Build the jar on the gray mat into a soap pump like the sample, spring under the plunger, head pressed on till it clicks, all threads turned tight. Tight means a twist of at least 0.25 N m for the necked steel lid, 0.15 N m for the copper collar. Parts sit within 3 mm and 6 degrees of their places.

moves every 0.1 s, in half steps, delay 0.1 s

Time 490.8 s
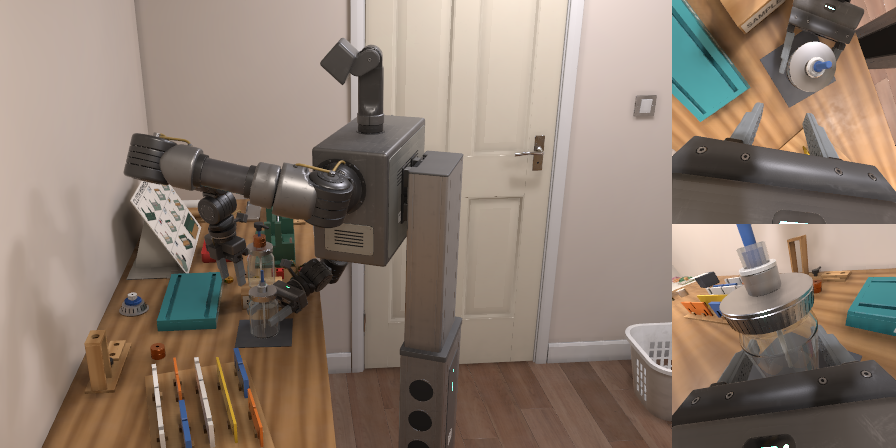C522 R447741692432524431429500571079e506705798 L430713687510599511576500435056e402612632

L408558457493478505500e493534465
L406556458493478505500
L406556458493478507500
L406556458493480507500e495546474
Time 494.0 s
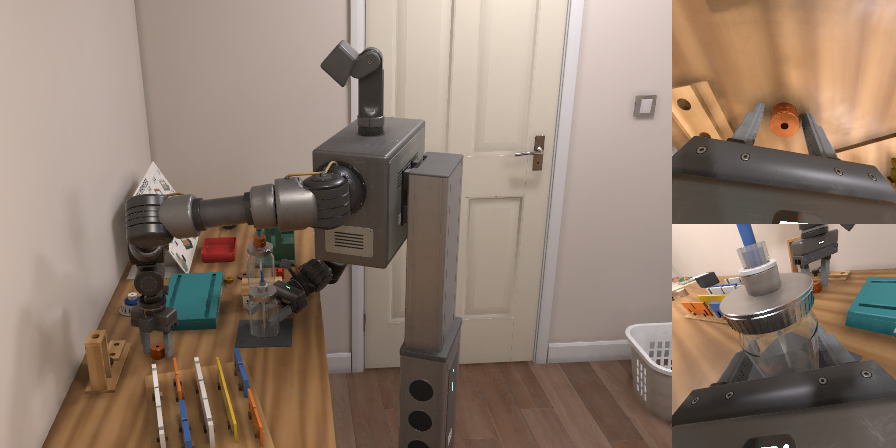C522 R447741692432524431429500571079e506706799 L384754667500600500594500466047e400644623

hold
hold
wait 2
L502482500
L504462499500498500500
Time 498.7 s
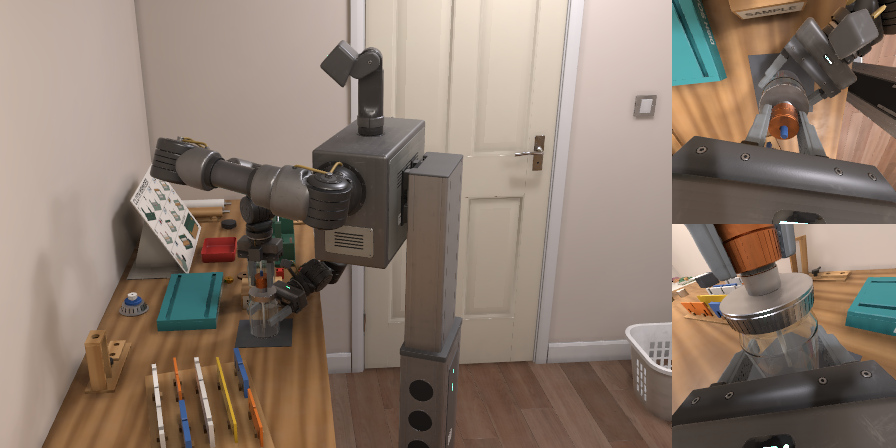C522 R447741692432524431429500571079e506706799 L450719695500600500596500471035e408622661

L502504500500532500500
L500502500500526500500
L498502500500514500500
hold
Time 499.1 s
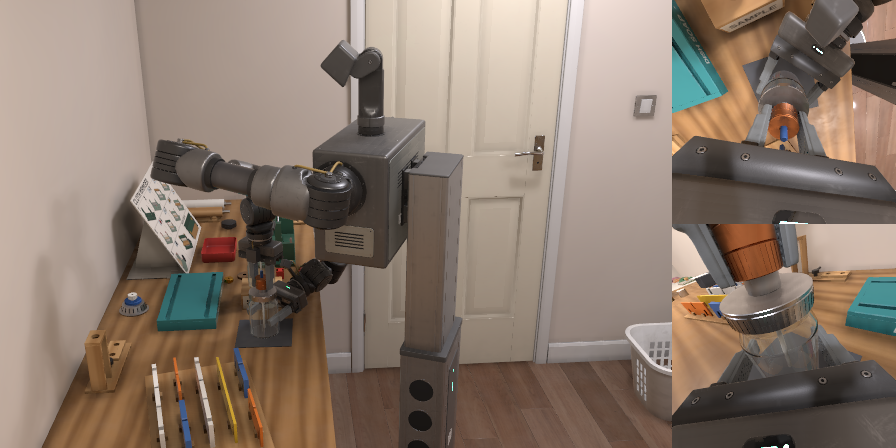C522 R447741692431524431429500571079e506706799 L450720695500600500588500452035e408624662

hold
hold
L500498500500524500500
L500500500500550500500e505492505
L500500500500578500500
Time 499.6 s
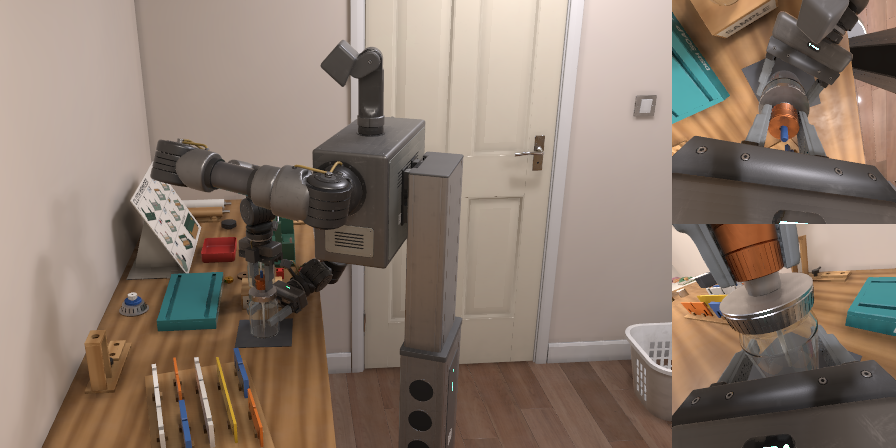C522 R447741692431524431429500571079e506706798 L450720695500600500581500442035e408624662

L500500500500600500500
L500500500500610500500
L500500500500614500500
L500500500502612500500e504494503
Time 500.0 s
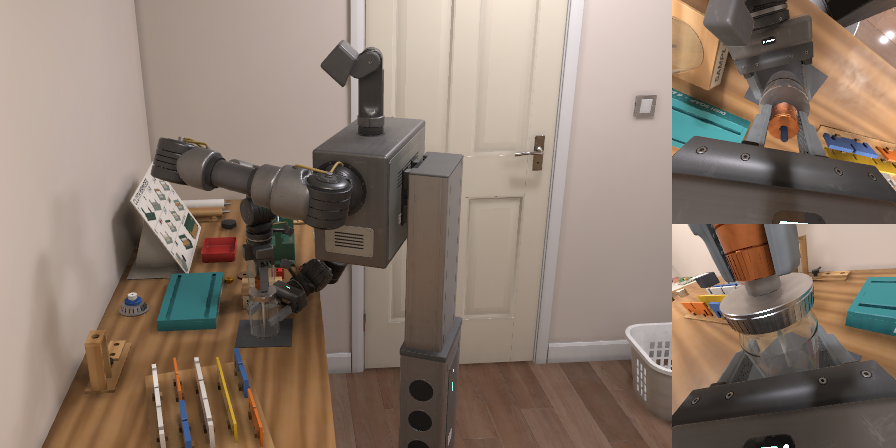C522 R447741692431524431429500571079e506706799 L450720695500600500524499403035e408623662

L500500500502612500500
L500500500500614500500
L500502500500614502500
L500502500500616500500
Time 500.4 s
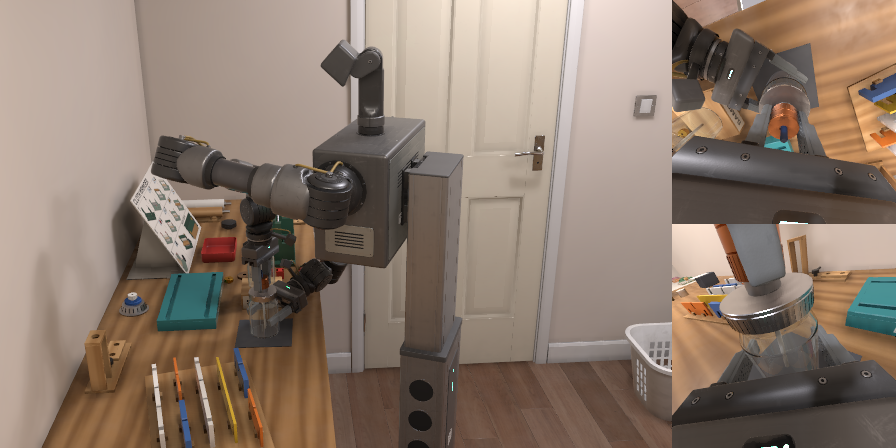C522 R447741692431524431429500571079e506706798 L450720695500600500446500416035e408622662

L500500500500614500500e500494500
R500500498 L500500500502612500500
L500500500502614500500
L500500500500614500500e500494500
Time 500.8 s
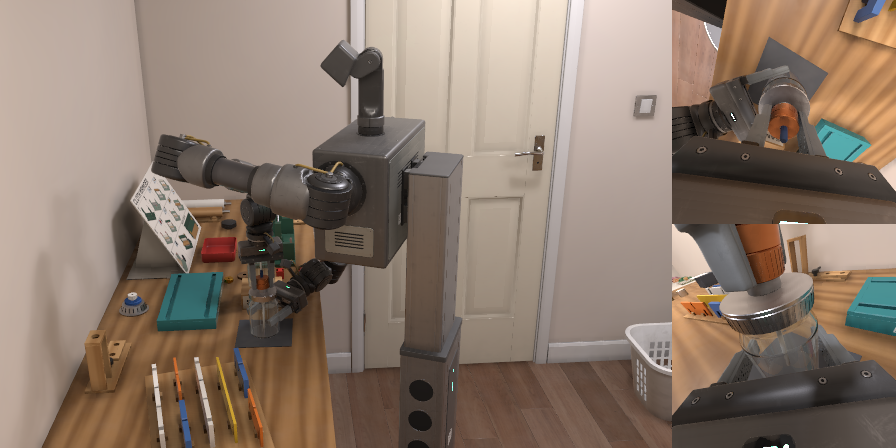C522 R447741692431524431429500571079e506706799 L450720695500600500402500482035e409621663

L500500500500614500500
L500500500500614500500
L500500500500614500500e505494505
L500500500500614500500
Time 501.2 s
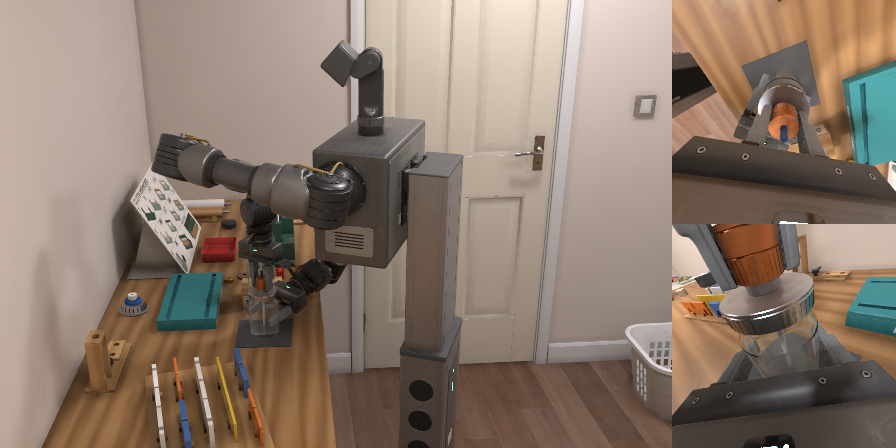C522 R447741692432524431429500571079e505706799 L450720695500600500419500559035e409621663

L500500500500614500500
L502500500500612500500
L500500500500614500500e502494502
L500500500500614500500
